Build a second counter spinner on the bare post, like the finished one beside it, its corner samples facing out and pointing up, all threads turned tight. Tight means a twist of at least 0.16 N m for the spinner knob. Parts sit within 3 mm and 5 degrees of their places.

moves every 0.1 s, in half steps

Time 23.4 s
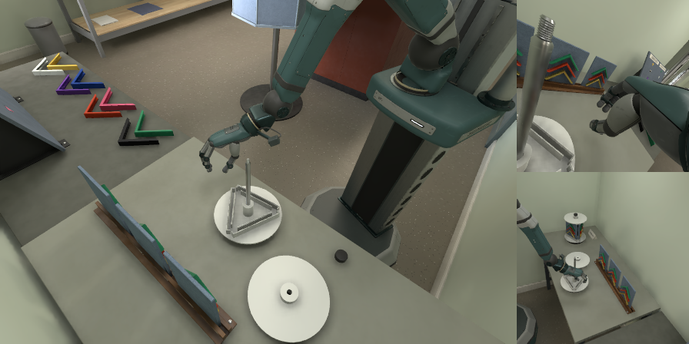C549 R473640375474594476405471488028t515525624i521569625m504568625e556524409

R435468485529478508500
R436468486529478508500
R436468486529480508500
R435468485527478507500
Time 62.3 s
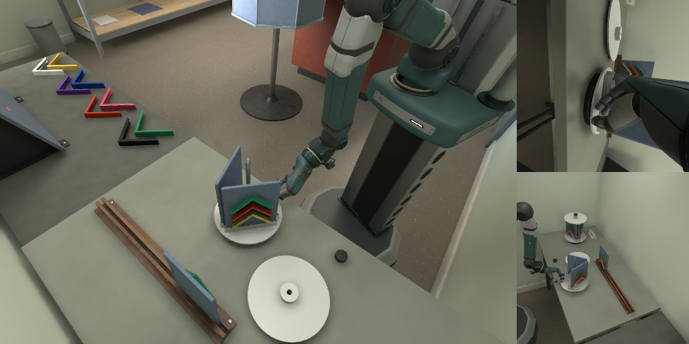C549 R516666377431569520473500404013t515533624i522561625m504561625e553539392

R505484509
R509484508500502500500
hold
R501496503
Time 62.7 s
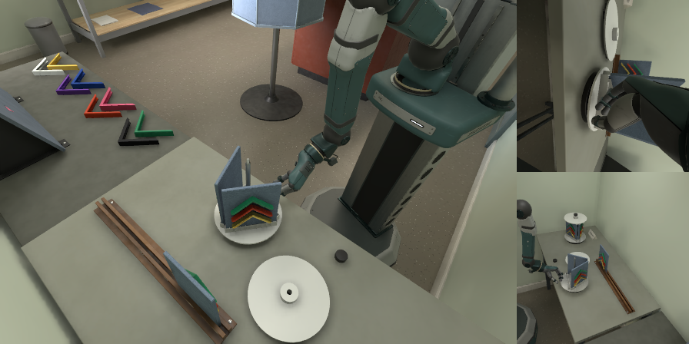C549 R517663378431569520472500404013t515533624i522561625m504561625e554536393

hold
hold
R513494510t500494500i499506500m500506500
R524486519500502500500t500492500i499507500m500508500
R520474515499504497500
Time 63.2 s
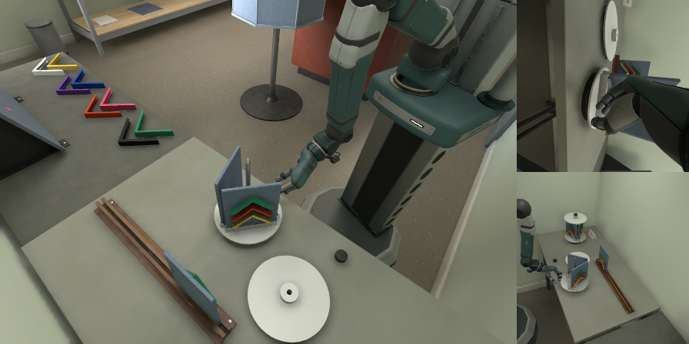C549 R520662380431569520472500404021t515529624i521565625m504565625e555534394

R508460506496504494500
R495438491493506491500
R483420480491508490500
R477410468490508487500
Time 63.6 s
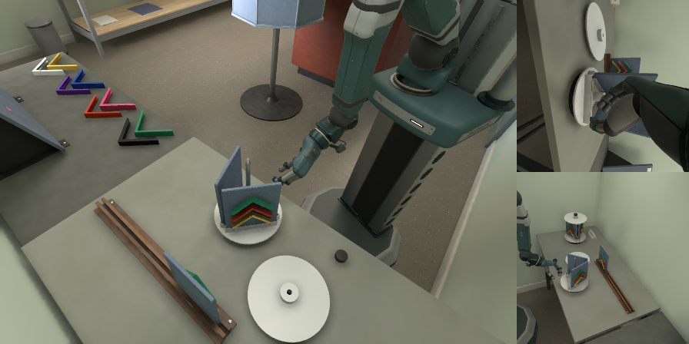C549 R520649379436574520467497405028t515526624i521568625m504568625e565520399

R473408460488508486500
R470410454487508486500
R467416449488508486500
R462420440488508486500
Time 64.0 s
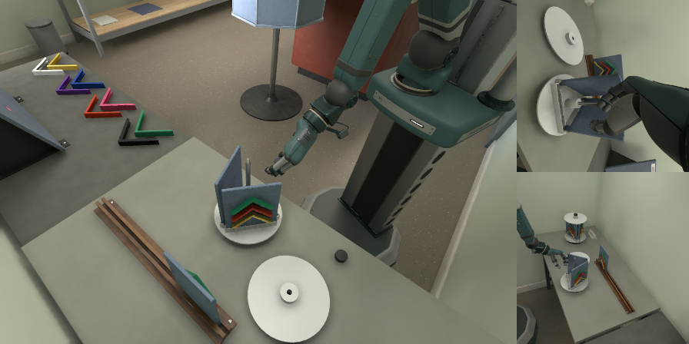C549 R514632370445582517462493408028t515525624i521568625m504568625e581506407

R461428433488508486500
R457436427488506486500
R456446425488506486500
R454454419488506488500
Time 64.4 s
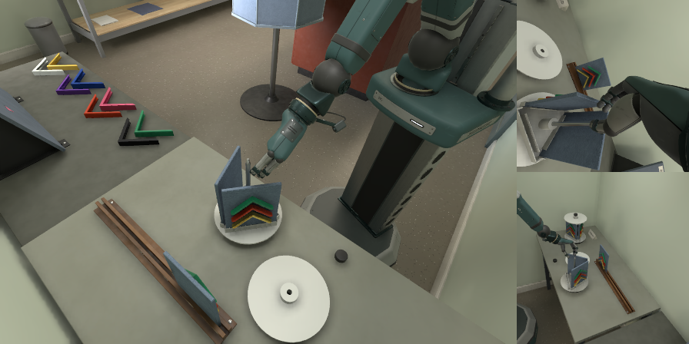C549 R505615353456589512455490411028t515525624i521568625m504568625e585504407

R451462416489506489500
R448472413489506489500
R446480412489508489500
R445490411489508489500
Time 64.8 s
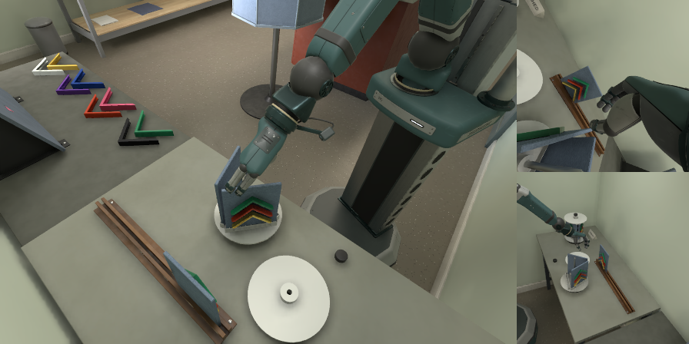C549 R493609334465593507449488415028t515525624i521568625m504568625e579509400

R445498411489508489500
R444508413489508489500
R444516413491508490500
R443522415491508490500
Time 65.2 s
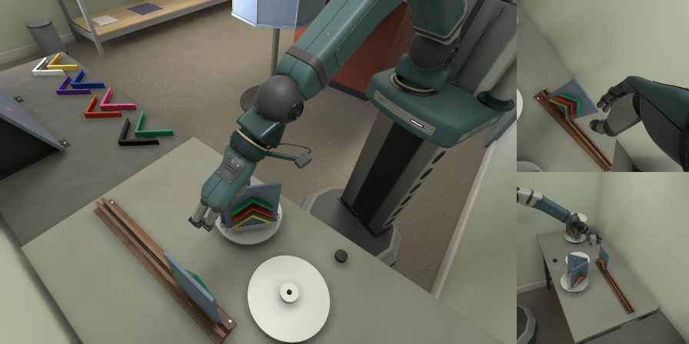C549 R481610314474597503443488419028t515525624i521568625m504569625e569523389

R443528419491510490500
R448536428492508492500
R457542438494506493500
R473542460495504496500
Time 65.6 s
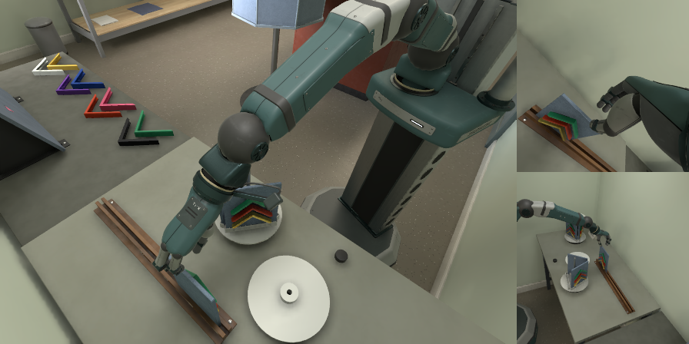C549 R471617298482598500437489423028t515525624i521568625m504569625e559545379

R487538484
R497522497497500501500
hold
hold
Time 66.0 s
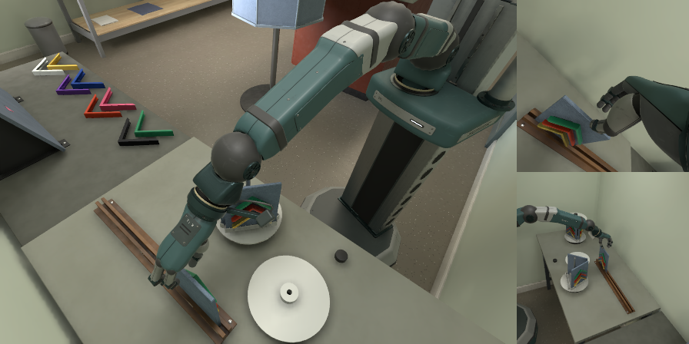C549 R469622296483598499436488424028t515525624i521568625m504569625e558550377

hold
R498512499t500505500i500495500m500495500
R497524501
R499534502500500500500i500495500m500495500
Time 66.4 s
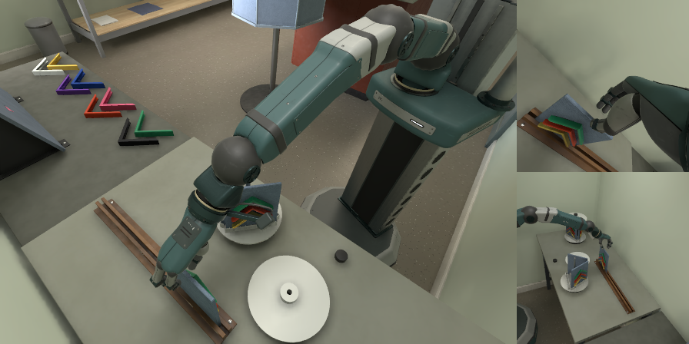C549 R469625296482598499436488424022t515528624i521564625m504565626e557552377

R500536500t500504500i500495500m500494500
R500530500t500503500i500495500m500495500
R500522500t500504500i500495500m500494500
R502516501t500504500i500494500m500494500
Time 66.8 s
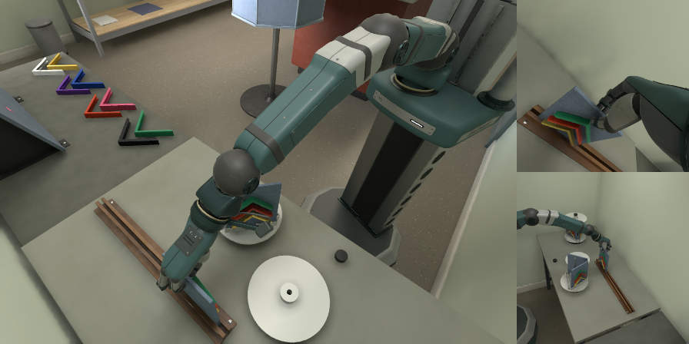C549 R469632296483598499436488424012t515532624i521559626m504559626e557555376

R500510500t500504500i500494500m500494500
Rt500504500i500494500m500494500
Rt500502499i500497499m500498499
Rt501510497i500494497m500497498
